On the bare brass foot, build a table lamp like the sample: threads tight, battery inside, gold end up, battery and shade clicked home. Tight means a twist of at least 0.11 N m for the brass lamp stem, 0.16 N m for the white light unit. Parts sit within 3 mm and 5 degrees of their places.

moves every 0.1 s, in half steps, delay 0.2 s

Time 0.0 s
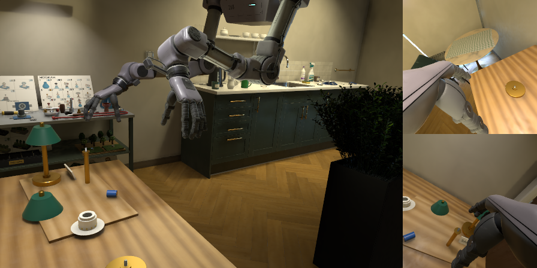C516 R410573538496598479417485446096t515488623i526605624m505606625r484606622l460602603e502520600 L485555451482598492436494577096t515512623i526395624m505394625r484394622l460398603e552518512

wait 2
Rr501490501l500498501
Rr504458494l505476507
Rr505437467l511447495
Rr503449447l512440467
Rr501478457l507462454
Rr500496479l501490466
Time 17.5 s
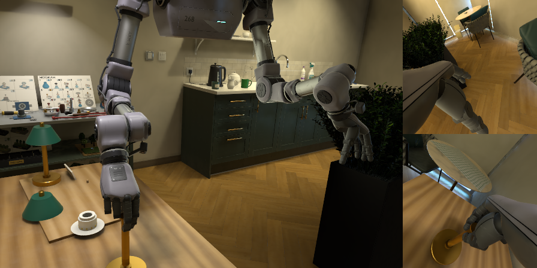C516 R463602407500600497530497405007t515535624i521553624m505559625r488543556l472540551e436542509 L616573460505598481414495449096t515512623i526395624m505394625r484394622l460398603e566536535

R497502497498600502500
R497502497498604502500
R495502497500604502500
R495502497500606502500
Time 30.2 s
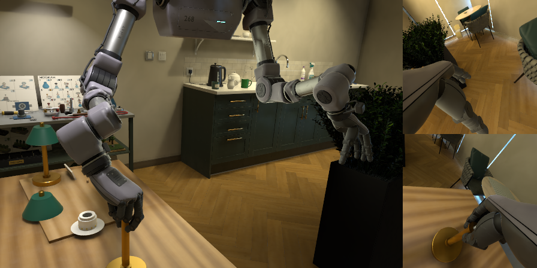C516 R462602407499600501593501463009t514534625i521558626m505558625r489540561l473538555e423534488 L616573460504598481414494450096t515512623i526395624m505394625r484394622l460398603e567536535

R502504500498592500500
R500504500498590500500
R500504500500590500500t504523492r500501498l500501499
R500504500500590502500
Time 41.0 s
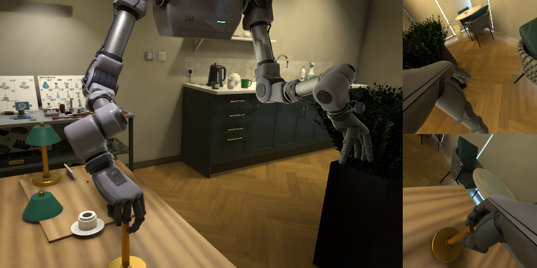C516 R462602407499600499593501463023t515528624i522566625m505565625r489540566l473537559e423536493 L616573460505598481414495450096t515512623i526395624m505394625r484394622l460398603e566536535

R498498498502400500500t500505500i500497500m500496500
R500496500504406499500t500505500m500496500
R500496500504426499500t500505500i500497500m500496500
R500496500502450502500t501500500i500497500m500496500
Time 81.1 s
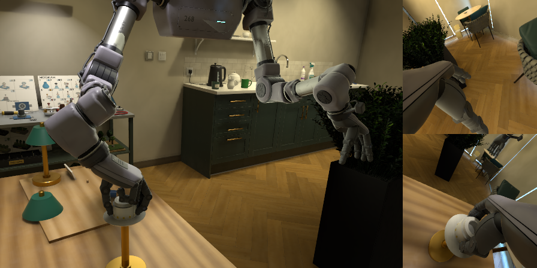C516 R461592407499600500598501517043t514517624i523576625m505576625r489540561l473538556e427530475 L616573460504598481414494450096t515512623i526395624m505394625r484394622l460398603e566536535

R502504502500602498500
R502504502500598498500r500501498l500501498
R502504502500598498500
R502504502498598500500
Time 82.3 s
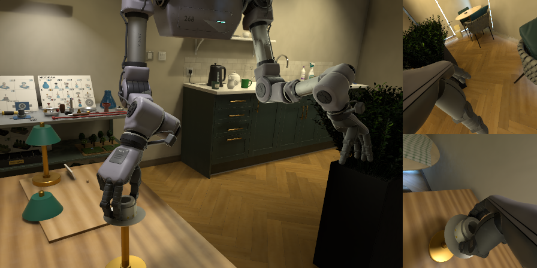C516 R461592407501600500445501417043t515517624i523576625m505575625r488542556l472540552e451543506 L616573460505598481414495449096t515512623i526395624m505394625r484394622l460398603e566536535

R502504498500602500500
R502504498500602500500
R500502498502604502500
R500500498502600502500t504519497i499492499m500492498r500501500
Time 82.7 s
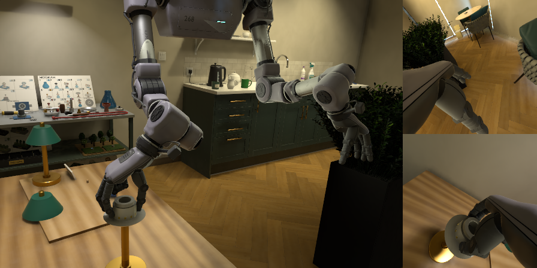C516 R461592407501600499402501479043t514517624i523576625m505575625r488542556l472540552e463538491 L616573461505598481414495450096t515512623i526395624m505394625r484394622l460398603e566536535

R500498498500584502500t501507499i500497499m500497499
R500496498500564500500t500499500i500501500m500501500r500499500
R499496496502534500500r500499500
R499498496502514500500t500499500
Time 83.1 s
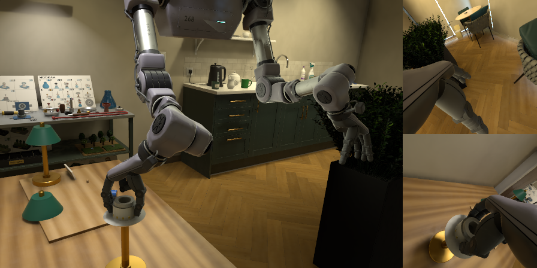C516 R461592407500600499408500539046t513516624i523577625m505576625r488543556l472540552e467531475 L616573460505598481414495450096t515512623i526395624m505394625r484394622l460398603e566536535

Ri500501500m500500499
R500498500500500500500t501498500i500503500m500502500
Rt501495500i501506500m500506500r500499502l500499502
R500500500t502495500i500504500m500506500r500499505l500499504
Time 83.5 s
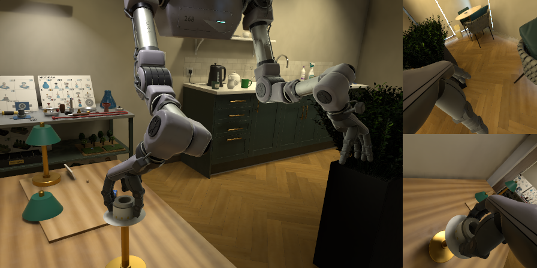C516 R461592407500600500410500544049t513514624i523578625m505578625r488542556l472540552e467529473 L616573460505598481414494450096t515512623i526395624m505394625r484394622l460398603e566536535

Rt501498500m500504500r500498506l500499505
R500500500500498500500m500501500r500499506l500499505
R500500500500480500500r500500505l500499504
R502502500500456500500
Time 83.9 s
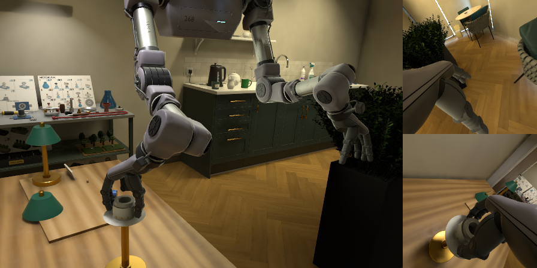C516 R461592407500600500410500544058t515510624i524582625m505583625r489540562l473539556e467529473 L616573460505598481414494450096t515512623i526395624m505394625r484394622l460398603e566536535

R502502502500428500500r500500502
R500502500500408500500
R500502502498400500500
R500500500498398500500
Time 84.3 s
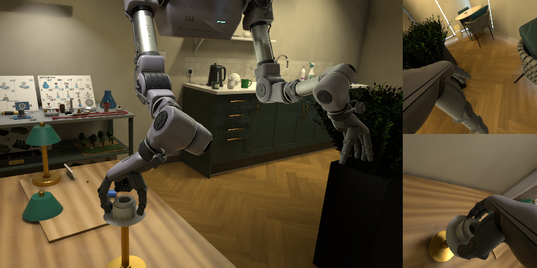C516 R461592406500600501400501496057t515510624i524582625m505583625r489540566l473538559e465536485 L616573460505598482414494450096t515512623i526395624m505394625r484394622l460398603e566536535

R500500500498398500500
R500500500498398500500
R500500502498398498500
R500500502500398498500
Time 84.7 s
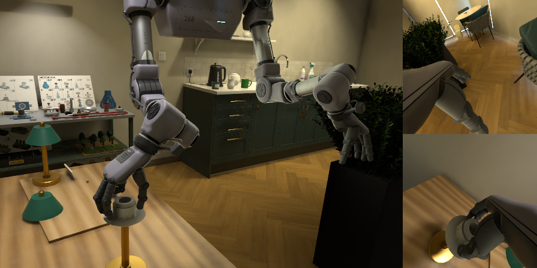C516 R461592406499600501430500428057t515510624i524582625m505583625r489540566l473538559e455542502 L616573460504598482414494450096t515512623i526395624m505394625r484394622l460398603e566536535

R500500500500400498500
R500498500500398498500
R500498502500398498500
R500500500499398496500
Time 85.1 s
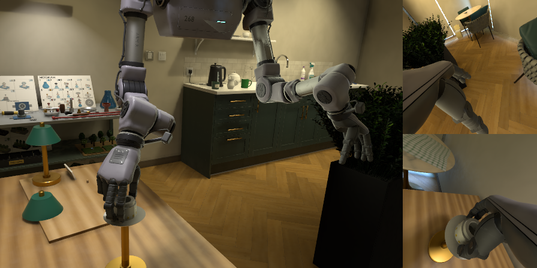C516 R462592407499600501499501400057t515510624i524582625m505583625r489540566l473538559e439543509 L616573460504598482414494450096t515512623i526395624m505394625r484394622l460398603e566536535

R500500500499402496500
R500498500502404498500
R500498500502402498500
R500498500502402498500
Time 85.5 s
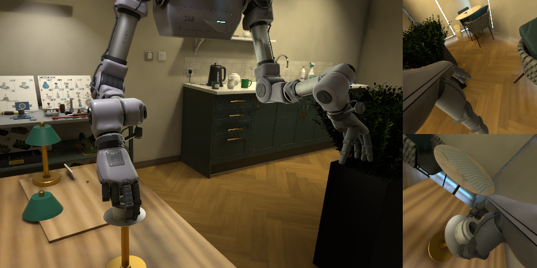C516 R462592407498600500567501425057t515510624i524582625m505583625r489540566l473538559e422538501 L616573461505598482414494450096t515512623i526395624m505394625r484394622l460398603e566536535

R498498500502400498500
R500498500503400497500
R500496498503398497500
R500496498502396498500t500502500i500499500m500499500
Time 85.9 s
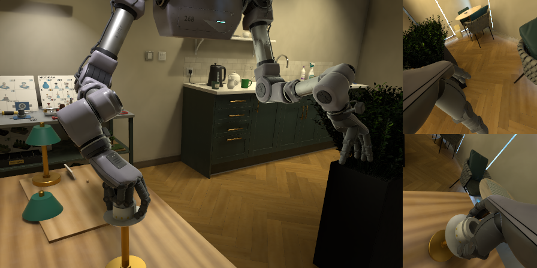C516 R461592407498600499598501480057t515510624i524582625m505583625r489540566l473538559e418533489 L616573460505598481414495450096t515512623i526395624m505394625r484394622l460398603e566536535

R500498500502398500500t500505500i500495500m500496500
R500498500504400501500t500505500m500495500
R502496500504416501500t500505500i500495500m500495500
R502496500502440502500t500504500i500500501m500495500
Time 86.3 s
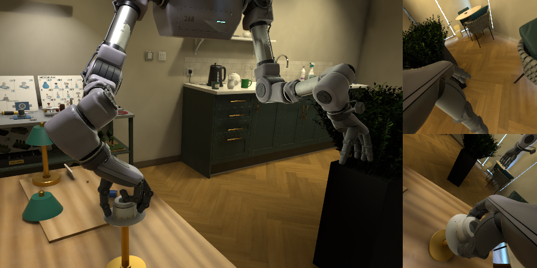C516 R461592407500600498584501554052t515513624i523579625m505581625r489540566l473538559e431528471 L616573460505598482414495449096t515512623i526395624m505394625r484394622l460398603e566536535

R498498502502464502500t500504500m500496500
R500498502502490502500t500505500i500497500m500498500
R500500500500520502500t501514498i499492499m500495499r500500497l500500498
R500504502500544500500t501522496i499489498m500490498
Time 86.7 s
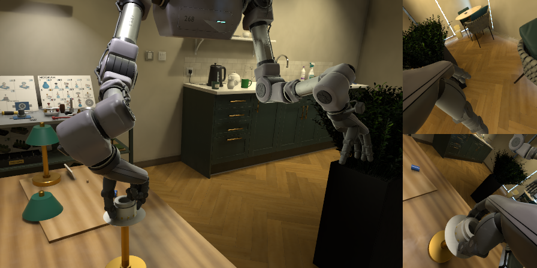C516 R461592407500600500558500581047t515516624i523579626m505577625r489540566l473538559e444523461 L616573460505598481414495450096t515512623i526395624m505394625r484394622l460398603e566536535

R500506502500570500500m500490497r500500497l500500497
R502506502500592500500t502523495i499488498m500488497r500500497
R502506502500602498500l500500498
R502506502500602498500r500500497l500500498
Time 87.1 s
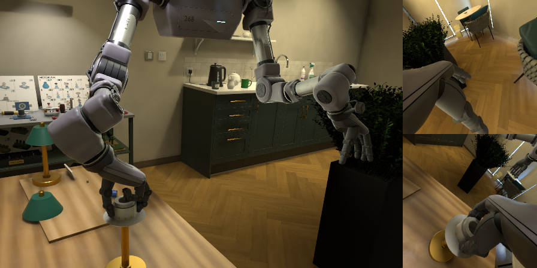C516 R461592407499600500590501544044t515517624i523576625m505577625r489540562l473538556e432528471 L616573460504598481414494450096t515512623i526395624m505394625r484394622l460398603e566536535

R502506502500602498500r500501497l500500498
R502506502500604498500
R502506502500602498500i499489498r500501497l500501498
R502506500498598498500
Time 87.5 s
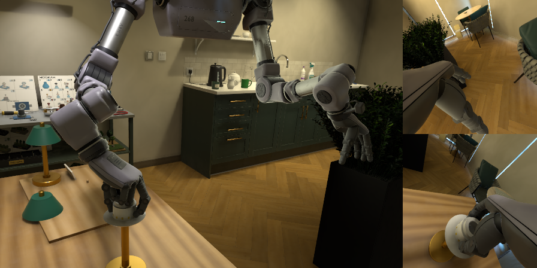C516 R461592407499600501598501480044t515517624i523576625m505576625r488541559l473538554e420532484 L616573460504598481414494450096t515512623i526395624m505394625r484394622l460398603e567536535

R502506500498596500500
R502504500498598500500r500501499l500501498
R502504500498598500500
R502504500498600500500
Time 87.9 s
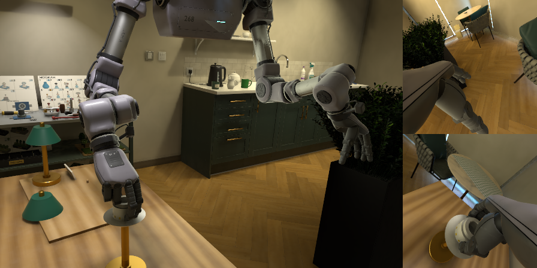C516 R461592407500600501551501414044t515517624i523576625m505576625r488541556l473539552e424539504 L616573460505598482414494449096t515512623i526395624m505394625r484394622l460398603e566536535

R502506498500602502500
R500506498500604502500
R500504500498604502500
R500504500498602502500
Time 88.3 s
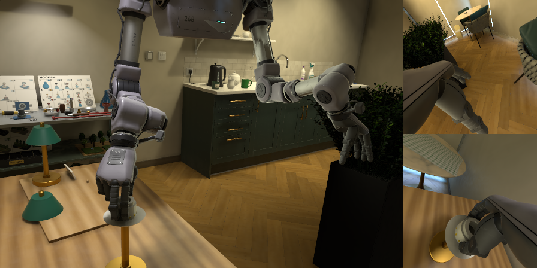C516 R461592407501600501478501402044t514517624i523575625m505576625r488542556l472539551e443543509 L616573460505598481414495449096t515512623i526395624m505394625r484394622l460398603e566536535

R500506498500602502500
R500506498500604502500
R500504500500604502500
R498504500502604502500
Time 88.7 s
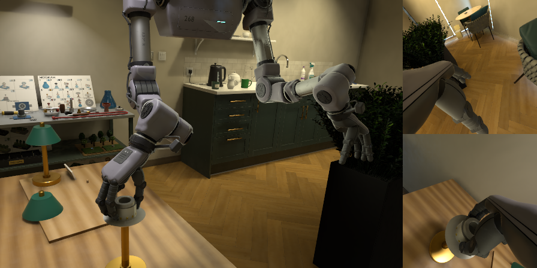C516 R461592407501600500423501436044t514517624i523575625m505576625r488542556l472539551e455542503 L616573460505598481414495449096t515512623i526395624m505394625r484394622l460398603e566536535

R498504500502602502500
R500502500502602502500t504519497i499493499m500491498r500501500l500501500
R500500500502586502500t502507499i500497499m500497499
R500498500502562502500t500499500i500501500m500499500r500499500l500499500
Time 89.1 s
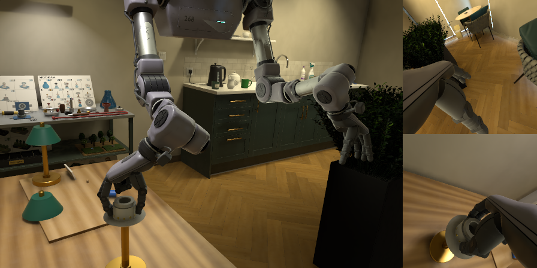C516 R461592407501600499400501507044t513517624i523575625m505576625r488542556l472539551e465536486 L616573460505598481414495450096t515512623i526395624m505394625r484394622l460398603e566536535

R500498500502534500500m500501500r500499500l500499500
Rt500499500
R500498500i500501500
Rt500498500i500502500m500502500
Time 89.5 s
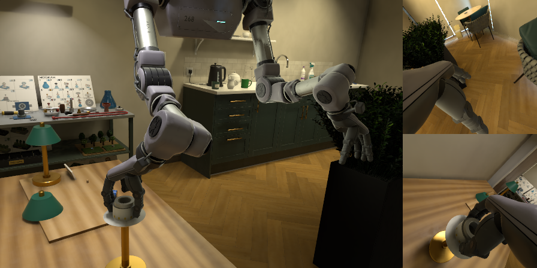C516 R461592407500600500410500544047t513515624i523577625m505578625r488542556l472539551e467530474 L616573460505598481414494450096t515512623i526395624m505394625r484394622l460398603e566536535

Rt501495500i501506500m500505500r500499502l500499502
Rm500505500r500499505l500499504
R500500500500482500500t501498500m500503500r500499505l500499505
R500500500500458500500t501500500i500501500r500499506l500499505
R500502502500430500500r500499505l500499504
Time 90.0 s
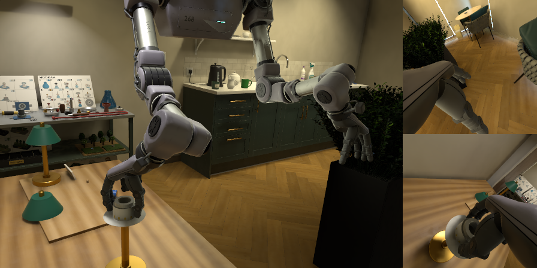C516 R461592407500600500410500544056t514511624i524582625m505582625r488541558l473538553e467529473 L616573460505598481414494450096t515512623i526395624m505394625r484394622l460398603e566536535

R502502500498410500500r500500504l500500503
R502502502498400500500l500500502
R500500502498396500500r500500501
R500500502498394500500
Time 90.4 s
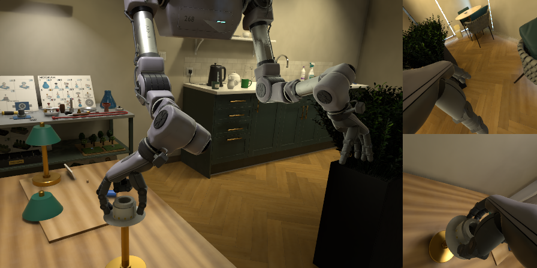C516 R461592406501600500401501488057t515511624i524583625m505583625r489540565l473538559e463538490 L616573460504598482414494450096t515512623i526395624m505394625r484394622l460398603e566536535

R500500500498396500500
R500500500498398500500
R500500500500394498500
R500500502500394498500
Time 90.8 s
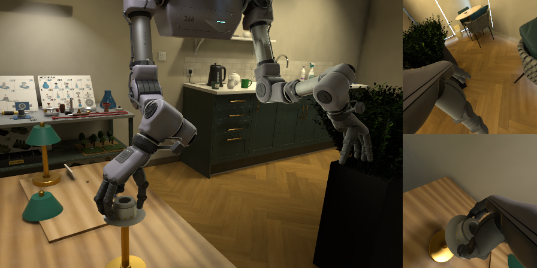C516 R462592406499600501437500422057t515511624i524583625m505583625r489540566l473537559e452543505 L616573460504598482414494450096t515512623i526395624m505394625r484394622l460398603e566536535

R500500500500396498500
R500500500500396498500
R500498500499396496500
R500498502501400496500
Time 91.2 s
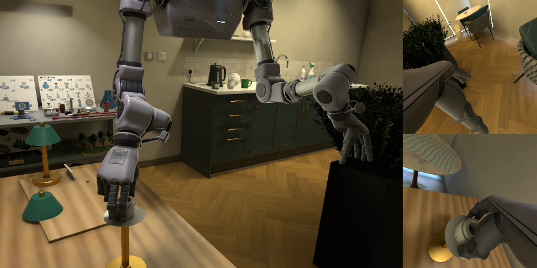C516 R462592407499600501501501400057t515511624i524583625m505583625r489540566l473537559e438543509 L616573461504598482414494450096t515512623i526395624m505394625r484394622l460398603e566536535

R500498500501400496500
R500498498502402498500
R498500500502400498500
R500498500502400498500
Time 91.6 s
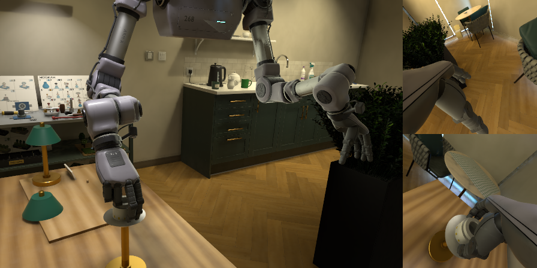C516 R462592407499600500576501435057t515511624i524583625m505583625r489540566l473537559e419536496 L616573460505598481414494450096t515512623i526395624m505394625r484394622l460398603e566536535

R498498500502398498500
R500496498503398497500
R500496498504394499500t500501500i500499500m500499500
R502498500502394500500t500505500i500495500m500496500
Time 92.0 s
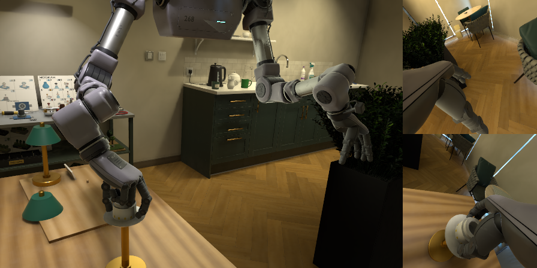C516 R461593407499600499600501495057t515511624i524583625m505583625r489540566l473537559e421532484 L616573460505598481414495450096t515512623i526395624m505394625r484394622l460398603e566536535

R502498500502398500500m500495500
R500498502504412501500t500505500i500495500m500495500
R502496500504436501500t500504500i500495500m500495500
R500498502502462502500t500499500i500495500m500495500
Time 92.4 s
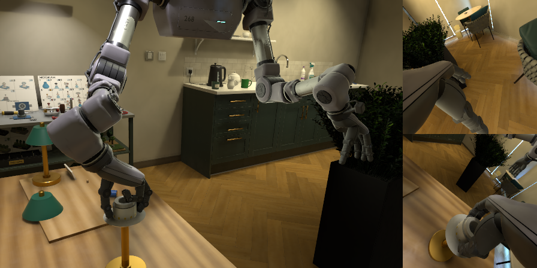C516 R461592407501600499569500572049t515515624i523579625m505579625r489540566l473537559e442524463 L616573460505598482414495449096t515512623i526395624m505394625r484394622l460398603e566536535

Rt500502500i500499500m500499500
Rt501511499i500496500m500497499r500500498l500500499
R498498498500500502500t501521497i499493499m500494498r500500497l500500497
R500498500t502523495i499490498m500491497r500500497
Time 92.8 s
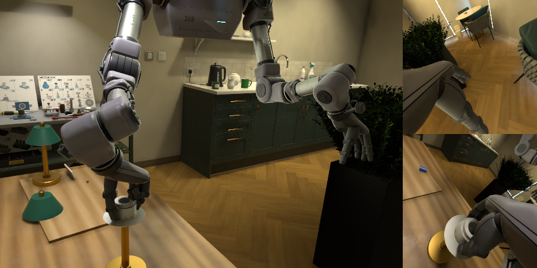C516 R461592407501600500551500586047t515514624i523576625m505576625r489540566l473537559e447522460 L616573460505598482414495450096t515512623i526395624m505394625r484394622l460398603e566536535

Rt502523495i499487498m500488497r500500497
Rt502525494i499486497m500487496r500500497l500500498
Rt504541486i498478495m500480493r500500497l500500498
Rt506552477i498472492m500474490r500500497l500500498
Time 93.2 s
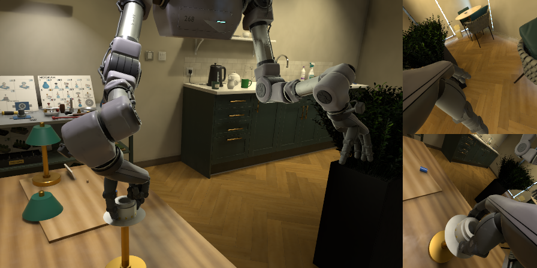C516 R461592407500600500551500586044t515517624i523576625m505576625r489540561l473537556e447522460 L616573460505598481414494450096t515512623i526395624m505394625r484394622l460398603e566536535

R498504502500510500500t507553476r500501497l500501498
R499512504500524500500t508553475i498471491m500473489l500501498
R499518506500532500500r500501498l500501498
R500522508500534500500r500501499l500501498
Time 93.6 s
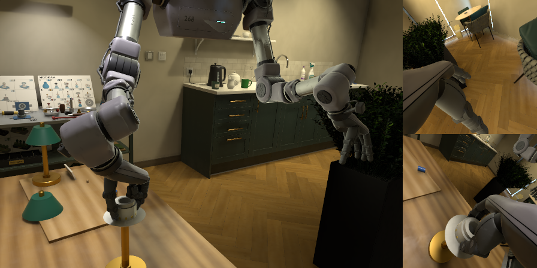C516 R461592407500600500558500582042t513518624i523576625m505575625r488541558l473538553e445523461 L616573460505598481414494450096t515512623i526395624m505394625r484394622l460398603e566536535

R500524508500548500500
R500524508500568500500t508552476r500502499l500501499
R500524508500586500500
R500524508500596500500
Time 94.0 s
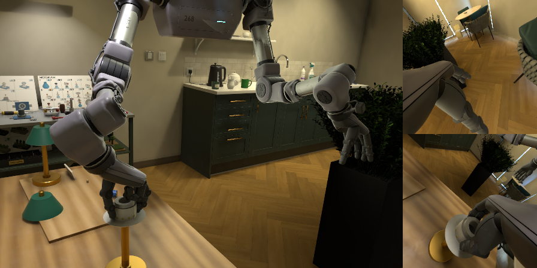C516 R461593407500600500583501555042t513518624i523576625m505575625r488542556l472539551e435527468 L616573460504598481414494450096t515512623i526395624m505394625r484394622l460398603e566536535

R500524508500602500500
R500524508500602498500
R500524508500602498500
R500524508500600500500
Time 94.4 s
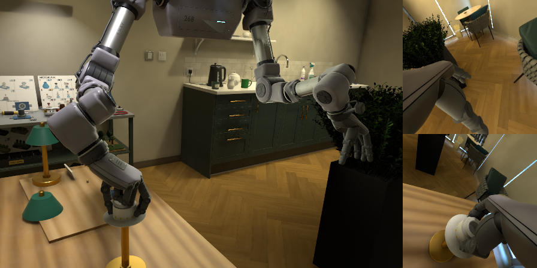C516 R461593407499600500599500486042t513518624i523575625m505575624r488543556l472540551e420532485 L615574460504598481414494450096t515512623i526395624m505394625r484394622l460398603e567536535

R499524506500596500500
R499524506500598500500
R499522506500598500500
R499522506500598500500
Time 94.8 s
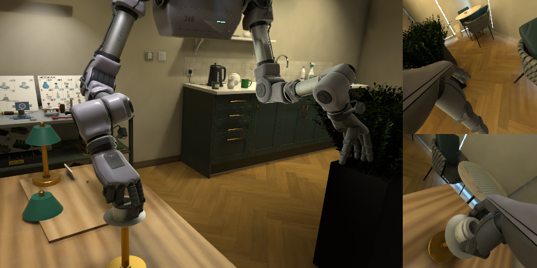C516 R461593407500600500571500430042t513518624i523575625m505574624r488543556l472540551e419536498 L616573460504598481414494450096t515512623i526395624m505394625r484394622l460398603e567536535

R499524506502598500500
R499524504502602502500
R499522504502602502500
R499522506500600502500
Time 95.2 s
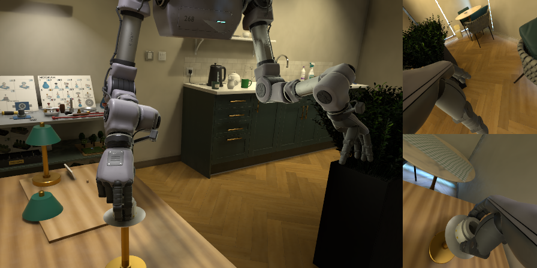C516 R461593407501600500496500400042t512517624i523574625m505574624r488543556l472540551e438543509 L616573460505598481414494450096t515512623i526395624m505394625r484394622l460398603e566536535

R497522507500596502500
R497522507502588502500
R497522507502576502500
R498522509503564503500
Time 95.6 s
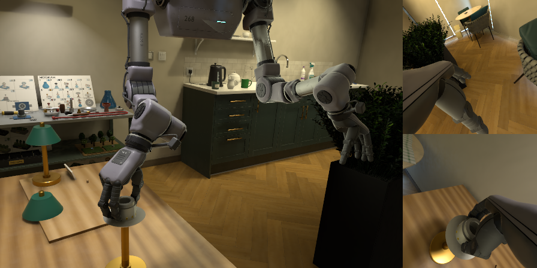C516 R462593406501600499439500421042t509517624i523574625m505574624r488543556l472540551e451543507 L616573460505598481414495449096t515512623i526395624m505394625r484394622l460398603e566536535

R498522509502552502500
R496522509504540501500
R496522511504526501500
hold
